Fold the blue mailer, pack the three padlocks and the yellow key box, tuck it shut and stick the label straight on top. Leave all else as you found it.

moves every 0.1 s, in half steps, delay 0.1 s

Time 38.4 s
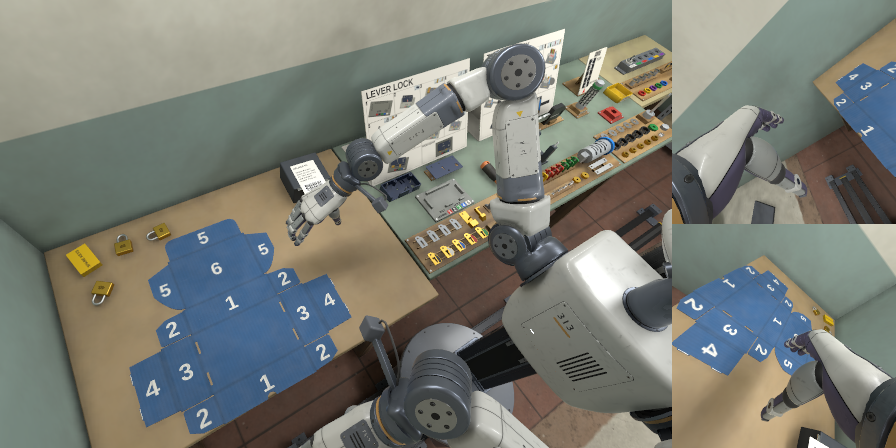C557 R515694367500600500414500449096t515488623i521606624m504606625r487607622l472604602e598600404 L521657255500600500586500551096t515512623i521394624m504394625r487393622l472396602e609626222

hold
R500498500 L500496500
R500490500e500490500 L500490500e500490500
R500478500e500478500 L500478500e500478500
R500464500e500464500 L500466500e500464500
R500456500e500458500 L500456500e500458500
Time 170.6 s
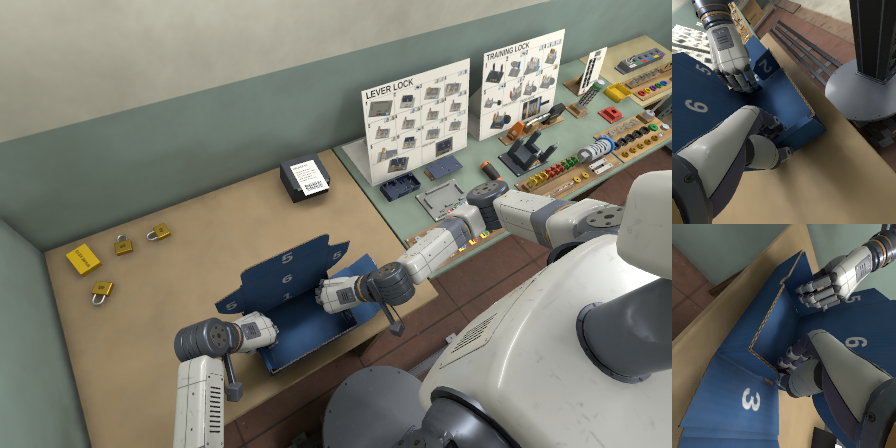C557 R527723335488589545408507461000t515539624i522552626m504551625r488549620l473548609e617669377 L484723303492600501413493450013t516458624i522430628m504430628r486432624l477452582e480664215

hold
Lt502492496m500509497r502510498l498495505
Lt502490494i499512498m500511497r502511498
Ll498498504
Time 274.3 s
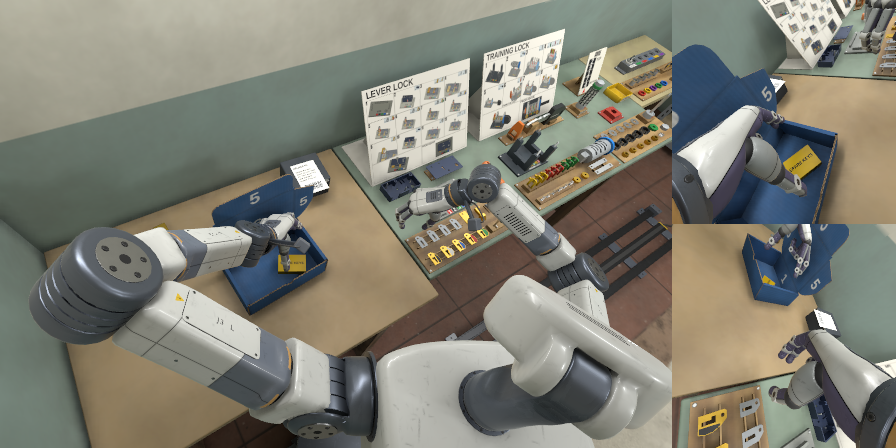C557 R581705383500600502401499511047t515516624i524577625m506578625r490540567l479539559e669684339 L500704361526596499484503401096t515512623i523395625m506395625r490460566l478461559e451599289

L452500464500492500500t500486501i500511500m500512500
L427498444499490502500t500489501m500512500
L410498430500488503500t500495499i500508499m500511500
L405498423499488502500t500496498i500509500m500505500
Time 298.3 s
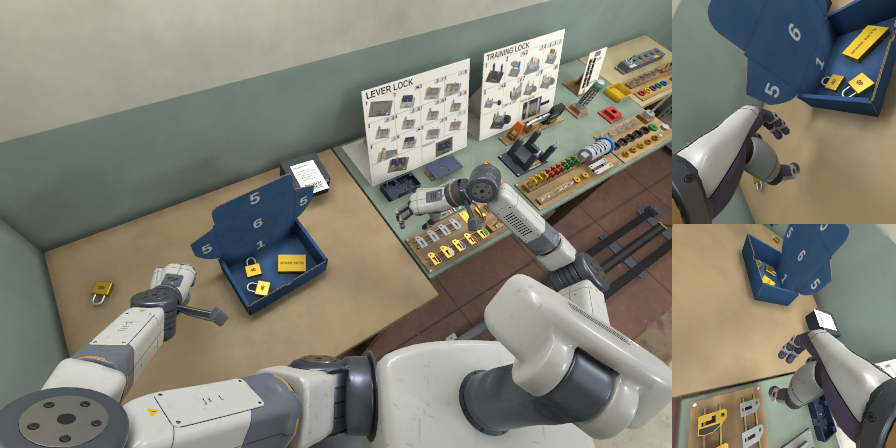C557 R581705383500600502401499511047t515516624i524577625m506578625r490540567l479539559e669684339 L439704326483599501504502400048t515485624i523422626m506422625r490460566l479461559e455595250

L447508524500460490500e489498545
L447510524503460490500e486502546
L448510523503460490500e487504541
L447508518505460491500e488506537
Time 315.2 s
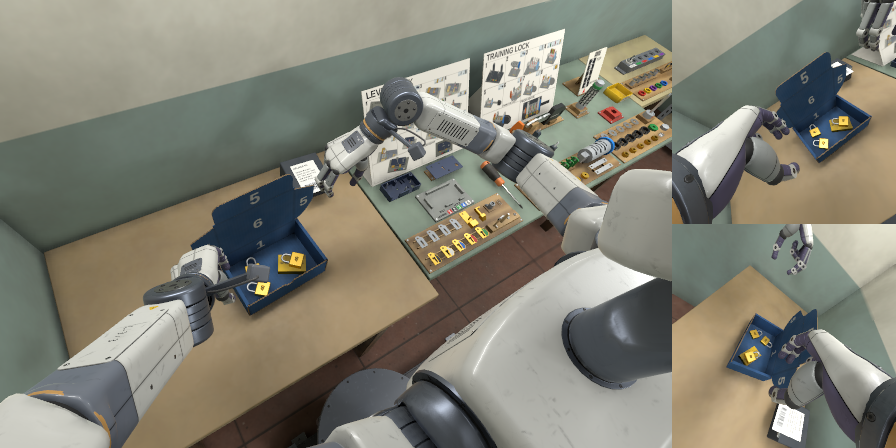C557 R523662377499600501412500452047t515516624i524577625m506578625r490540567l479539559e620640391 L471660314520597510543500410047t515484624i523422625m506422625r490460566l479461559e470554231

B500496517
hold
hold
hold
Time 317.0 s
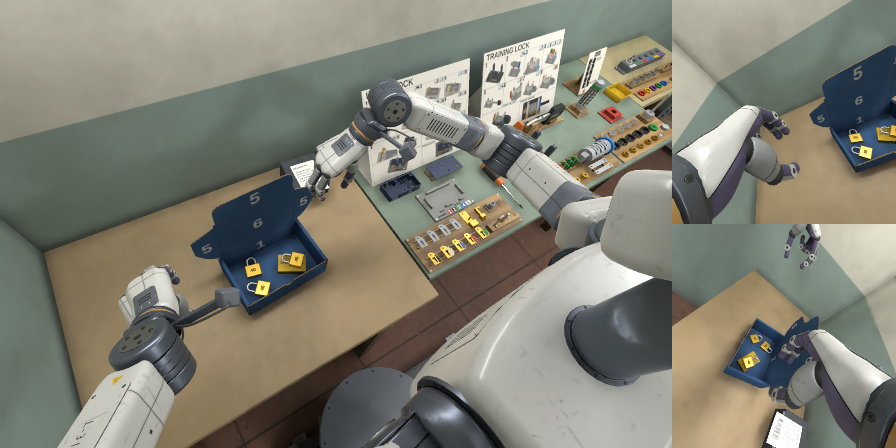C557 R521662375498600501414499449047t515516624i524577625m506578625r490540567l479539559e617640392 L450657306501596527565520427047t515484624i523422625m506422625r490460566l479461559e469574203

L466516491506478505500e486608450
L476522498506480502500e486618460
L485524509504484501500e485622477
L493526518503486500500e484630495
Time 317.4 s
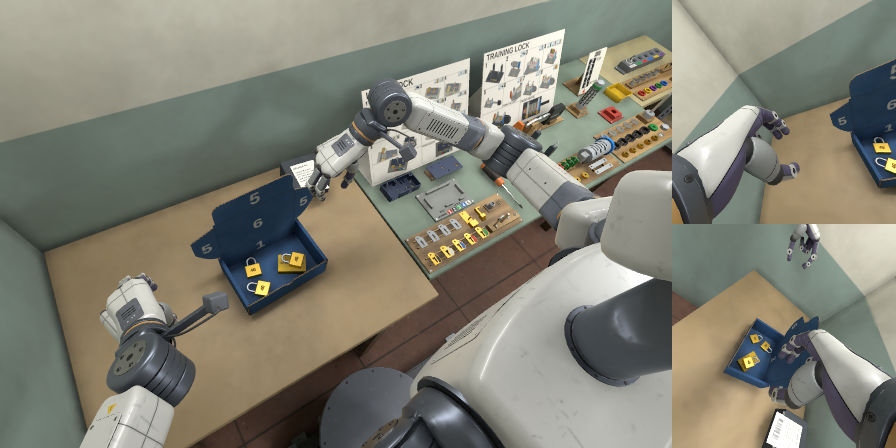C557 R521662375498600501414499449047t515516624i524577625m506578625r490540567l479539559e617640392 L445661306496595531574524437047t515484624i523422625m506422625r490460566l479461559e466597195

L503526528498488499500
L510520542498492499500e482628532
L518516551497496497500e482618547
L527510563496500499500e481612565
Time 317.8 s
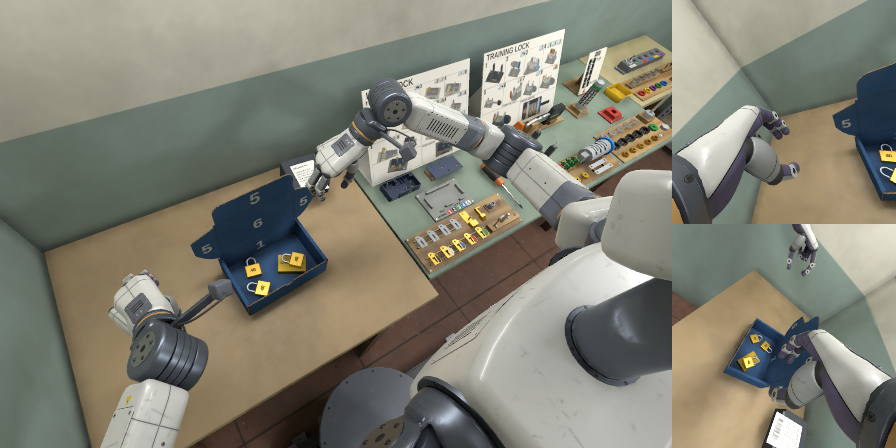C557 R521662375499600501414499449047t515516624i524577625m506578625r490540567l479539559e617640392 L446665312495595530578523441047t515484624i523422625m506422625r490460566l479461559e463622200

L537504569493504499500e480596579
L545496572492508501500
L553488574492512501500
L557482572490514502500
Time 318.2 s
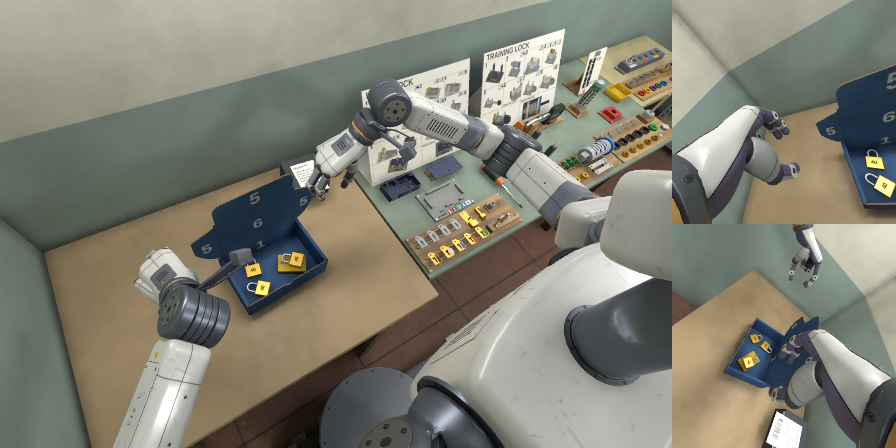C557 R521662375499600501414499449047t515516624i524577625m506578625r490540567l479539559e617640392 L455665327496597525575519436047t515484624i523422625m506422625r490460566l479461559e459639218

L560476569492516504500
L561472562492516507500
L558470555491516508500
L555470547491516508500
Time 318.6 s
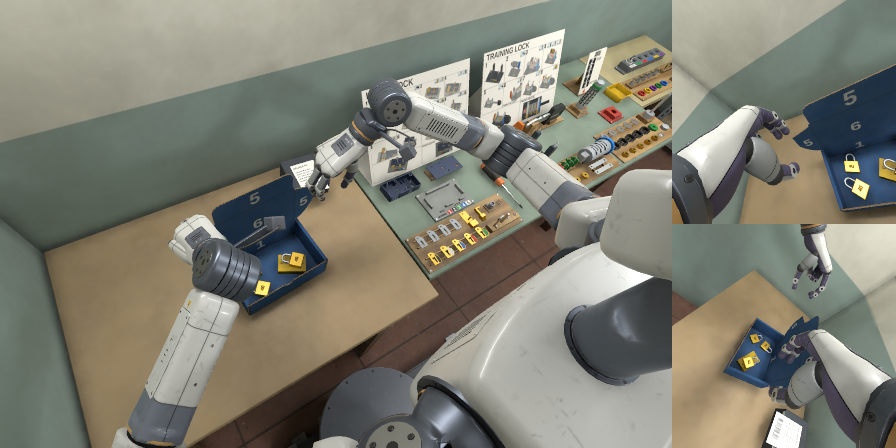C557 R521662375499600501414499449047t515516624i524577625m506578625r490540567l479539559e617640392 L465660338496598520568518429047t515484624i523422625m506422625r490460566l479461559e458646238

L551470541491514508500
L543474532494512508500
L535478526495510506500
L526484519496508505500
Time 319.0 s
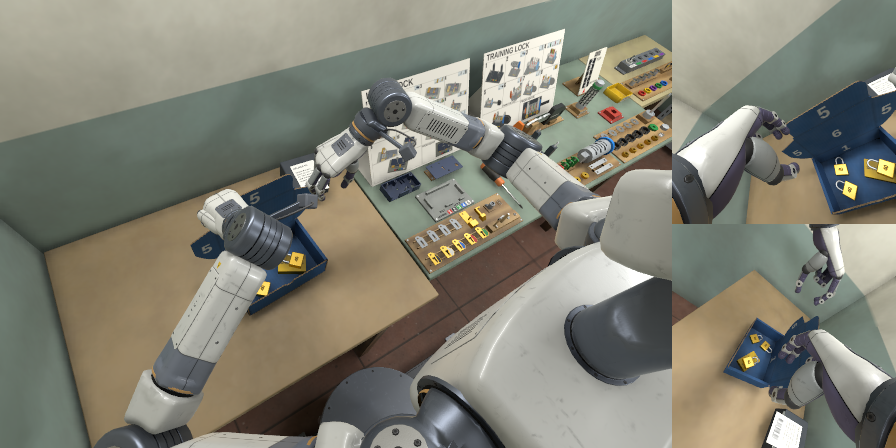C557 R521662375499600501414499449047t515516624i524577625m506578625r490540567l479539559e617640392 L475654346491598515559517421047t515484624i523422625m506422625r490460566l479461559e458646252

L518488512497506503500
L509494505
hold
hold
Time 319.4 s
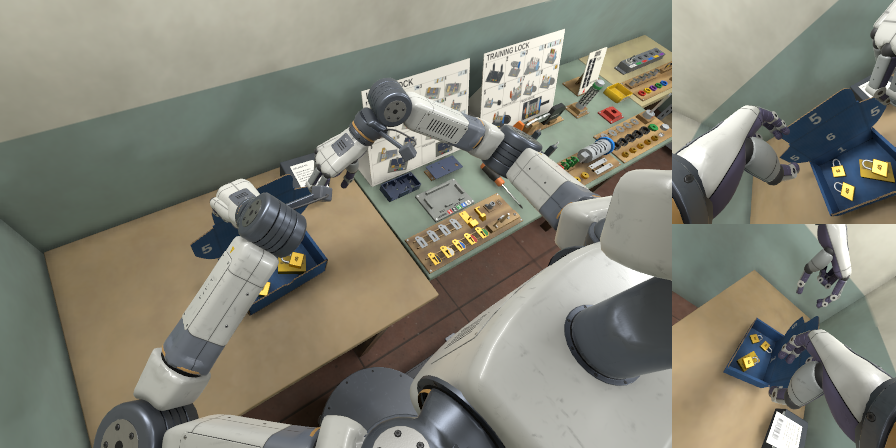C557 R521662375499600501414499449047t515516624i524577625m506578625r490540567l479539559e617640392 L478653348490599514557517419047t515484624i523422625m506422625r490460566l479461559e458646256

R501506498496508502500t500505500i500495500m500496500 L501502524502500501500t500495500i500504500m500504500
R503514500492518501500 L504506549503500503500t500497500i500501500m500501500
R506522499486528501500t500505500i500495500m500496500 L507508577505500504500t501487498i500506499m500506499r500500498l500500499
R507526501482534503500t500504500i500496500m500496500 L507514590506500505500t500496500i500505500m500505500r500500501l500501500
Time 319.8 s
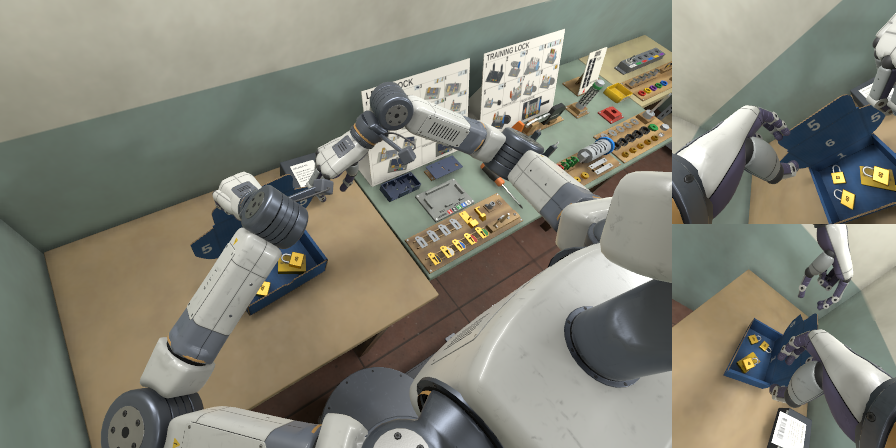C557 R521664375498600497409497459038t515521624i524573625m506574625r490540567l479539559e620642392 L478654356489598516556519420039t515479624i523425625m506425625r490460566l479461559e460647263

R508530499481538505500t500499500i500501500m500499500 L503526582t500497500r500500501
R508528496481538505500t501506499i500497500m500497500r500500499l500500499 L499542561505500504500t500499501i500503501m500504501r500500501l500500501
R507528495482538503500t500502500i500499500l499500500 L494556539t500495499i500502499m500502499r500500499
R507528495482538503500t500507499i500496500m500497500r500500499l500500499 L492562522t501482495i499509498m500508497r500500497l501499498
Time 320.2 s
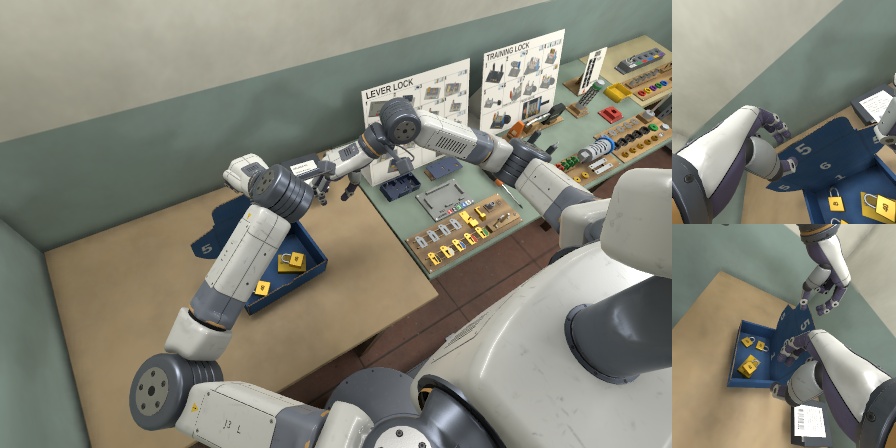C557 R522670374493599485402490484031t515525624i524570625m506571625r490540566l479539559e628648389 L478661369487597518556523420028t515474624i523431625m506431625r490460566l478461560e464650271

R508530496482538503500t500498500i500499500m500501500l500500501 L493556512t500497499i500503499m500502499r500500499l501500500
R510530498482540503500t500498500i500501500m500500501 L494544508t501493498i500505499m500505499r500500498l500500498
R508530496482538503500t500497501i500501500r500500501 L496524505t499510503i501497501m500497502r500500502l500500501
R508528496482538503500m500499500 Ll500500501
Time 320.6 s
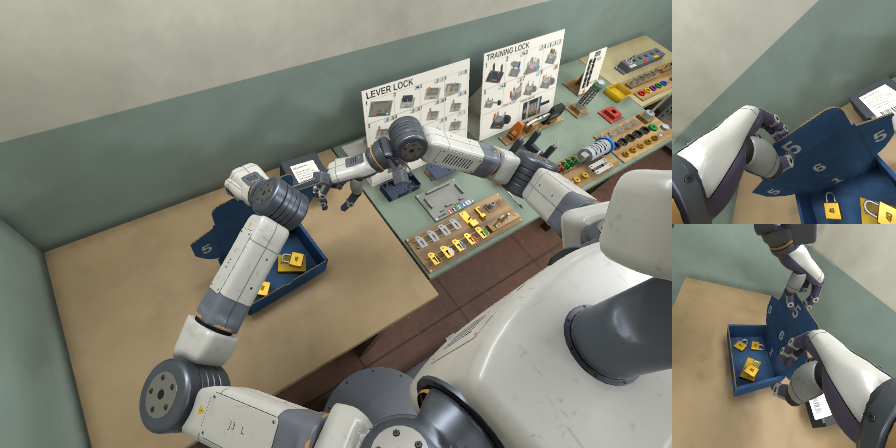C557 R524675373485596475401488512031t515524624i524570625m506570626r490540566l479539560e635652386 L477670371487597518556523420016t516467622i523436624m506435624r490460564l479461558e466654269

R508530496481538505500
R508530496482538503500
R508530496482538503500
R508530496482538503500
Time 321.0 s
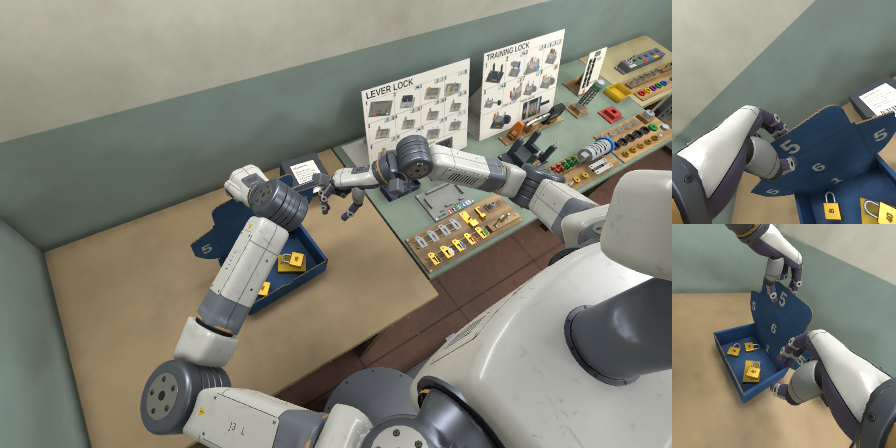C557 R525681372475592468408489539031t515523625i524570625m506570625r490540566l479539560e640658381 L477670371487597519556523420027t515474624i524433625m506432625r490460566l479461560e466654269

R509530495482538503500
R509530495482538503500
R508530493482538503500
R508530496482538503500
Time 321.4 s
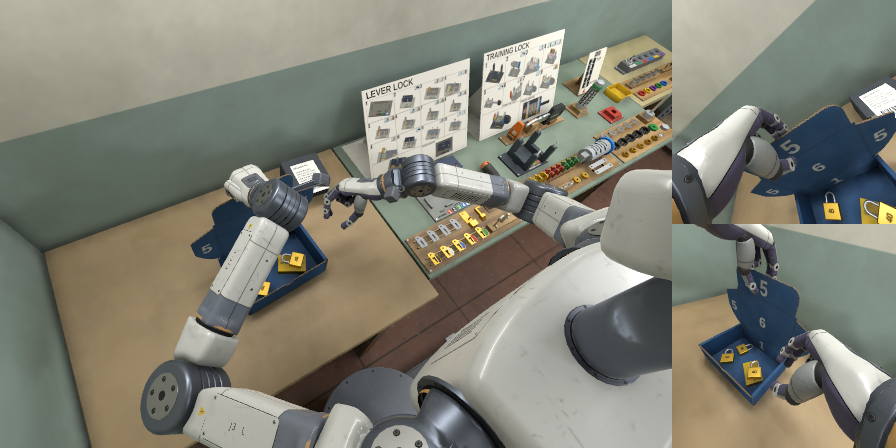C557 R526688371463586465424494565031t515523625i524570625m506570625r490540566l479539560e644665375 L477670371487597519556523420027t515475624i524433625m506432625r490460566l479461560e466654269

R508530493482538503500
R507532495482538503500
R501542493482538503500
R491554495483534505500
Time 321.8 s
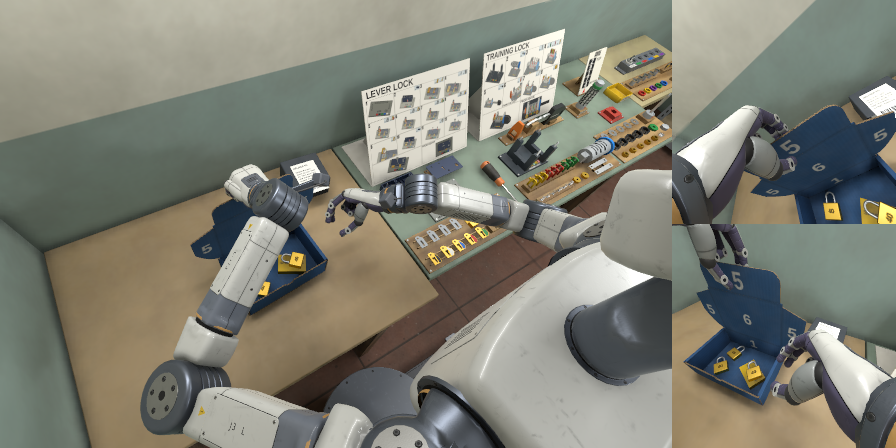C557 R527693370453581465441500581031t515523625i524570625m506570625r490540566l479539560e646673365 L477670371487597519556523420027t515475624i524433625m506432625r490460566l479461560e466654269

R471568497487524503500
R459578500e464534468
R458574497e465524477 Le496494499
R469564493e475518480
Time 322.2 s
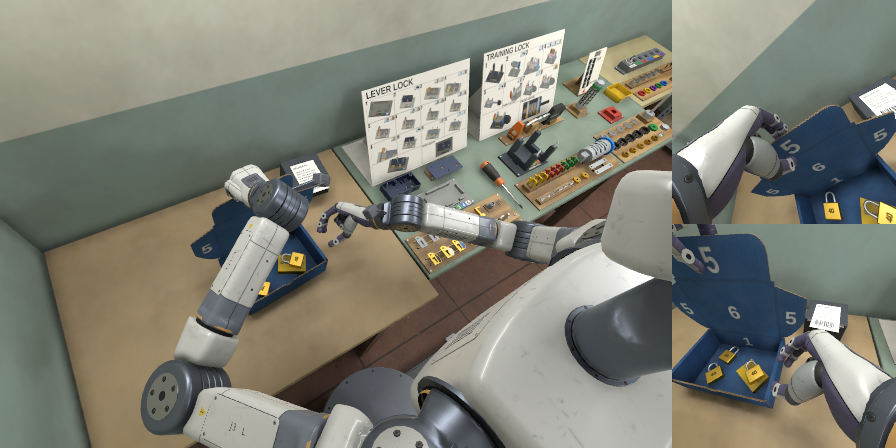C557 R520707370448578466450504586031t515523625i524570625m506570625r490540566l479539560e640680358 L477670371487597519556523420027t515475624i524433625m506432625r490460566l479461560e466654269

R485554493e485514480
R495542496e496510486
R501526498e499506492
Rt497501500e499506492
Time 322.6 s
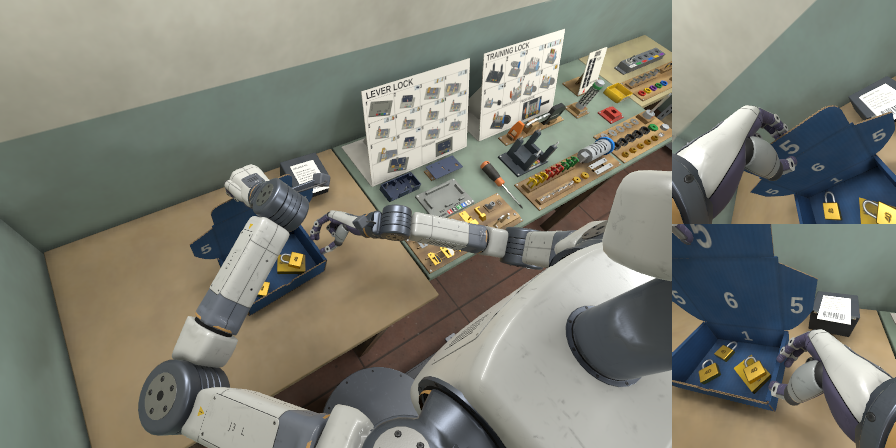C557 R519713369448578466449504586031t520524624i524570625m506570625r490540566l479539560e639682356 L478669371486597519556523420027t515475624i524433625m506432625r490460566l479461560e466653269

Rt494500500
Rt492500500
Rt491500500
Rt491500500
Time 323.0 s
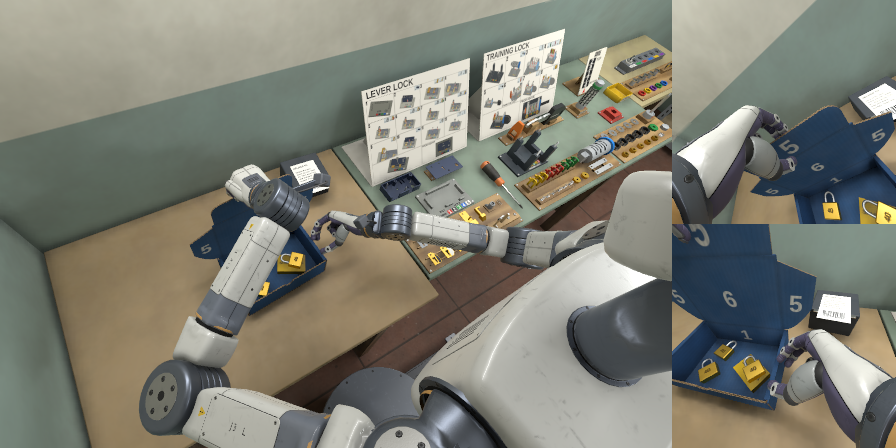C557 R519713369448578465449504586031t520524624i524570625m506570625r490540566l479539560e639682356 L477670371486597519556523420027t515475624i524433625m506432625r490460566l479461560e466653269

Rt490500500
Rt489500500 L495504503
hold
Rt488500500
Rt488500499 L496502502
Rt487500499
Rt487500499
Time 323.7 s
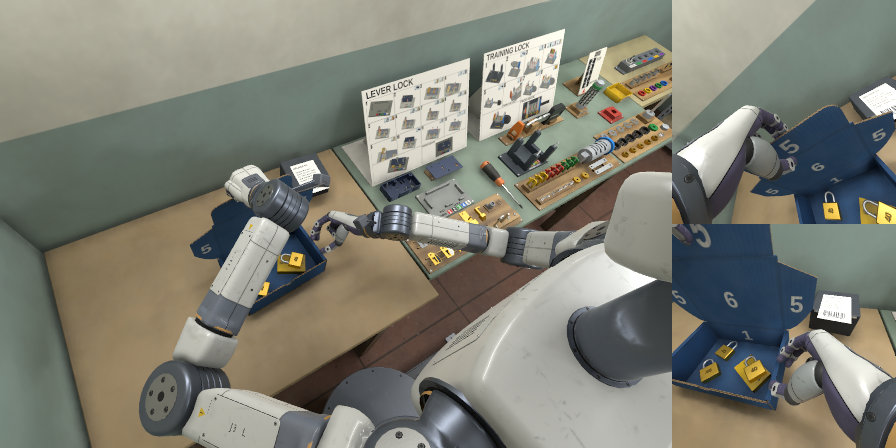C557 R518713369448578465449505586031t517524624i524570625m506570625r490540566l479539560e639682356 L477670371486597519556523420027t515475624i524433625m506432625r490460566l479461560e466653269

Rt487500500 Lt500494500i500504500m500505500
Rt486500500
Lt500494500m500505500
Rt486500499 Lt500495500i500504500m500505500
Rt485500499 Lt500496500m500505500
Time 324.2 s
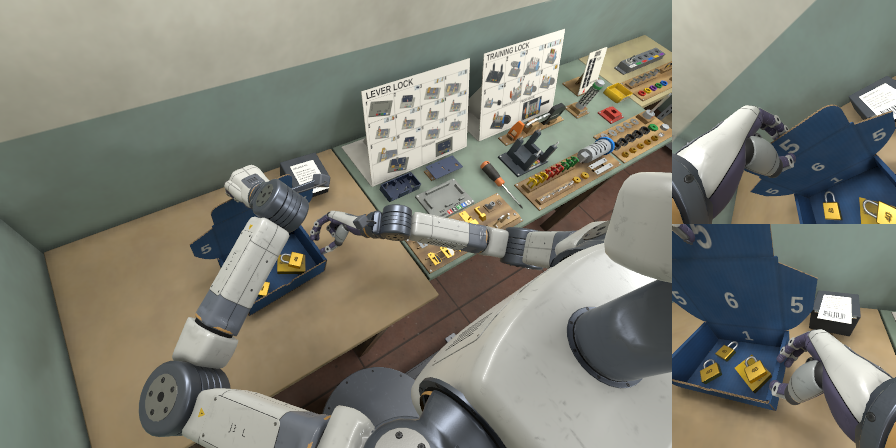C557 R518713369448578465449505586031t517524625i524570625m506570625r490540566l479539560e639682356 L477670371486597519556523420016t515468624i524437625m506438625r490460566l479461560e466653269

Lt500495500i500504500m500505500
Lt500495500i500504500m500505500
Rt485499498 Lt500495500i500504500m500505500
Lt500495500i500504500m500505500
